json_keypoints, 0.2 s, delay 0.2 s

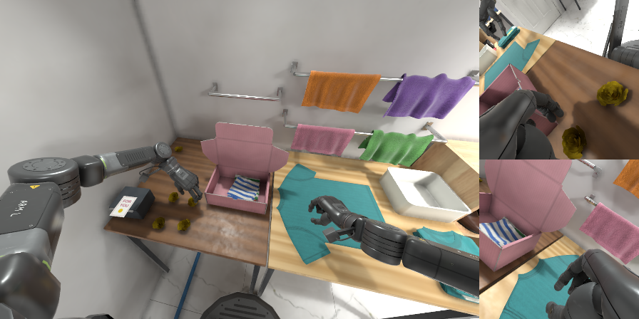R 403 -196 903, 21 22 -95, 95 19 26, 8, tips 15 30 124, 15 64 125, 7 44 74, -10 40 66, -22 39 59. L 468 287 826, 1 0 -100, 31 95 0, 62, tips 15 -8 124, 24 -85 125, 6 -86 125, -10 -40 66, -22 -39 60. Base. Head 8 42. Camera 81 12 1434, 72 10 -68, 14 -99 0
{"right": {"points": [377.7, -222.4, 1016.7, 389.9, -198.6, 898.9, 416.9, -193.0, 906.3], "thumb": [15.4, 30.3, 124.4], "index": [15.2, 63.7, 125.4], "middle": [6.6, 43.9, 74.4], "ring": [-10.1, 39.9, 65.9], "little": [-21.5, 38.9, 59.5]}, "left": {"points": [466.0, 287.7, 946.5, 480.2, 326.5, 826.5, 454.9, 248.3, 826.4], "thumb": [15.0, -8.4, 124.4], "index": [23.7, -85.5, 125.5], "middle": [6.2, -85.7, 125.3], "ring": [-10.0, -40.0, 66.4], "little": [-21.6, -39.2, 59.9]}, "base": [0.0, 0.0, 0.000], "head": [0.140, 0.735]}

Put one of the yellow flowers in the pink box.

{"right": {"points": [377.6, -222.4, 1016.8, 389.7, -198.5, 898.9, 416.9, -192.9, 906.4], "thumb": [15.3, 30.4, 124.4], "index": [15.3, 64.3, 124.9], "ring": [-10.2, 40.1, 65.5], "little": [-21.3, 38.9, 60.1]}, "left": {"points": [469.1, 284.7, 918.1, 484.0, 323.6, 798.3, 459.4, 245.5, 797.9], "thumb": [15.2, -8.3, 124.4], "index": [23.7, -85.3, 125.5], "middle": [6.2, -85.8, 125.3], "ring": [-10.1, -40.0, 66.4], "little": [-20.9, -39.2, 59.7]}, "base": [0.1, 0.0, 0.000]}
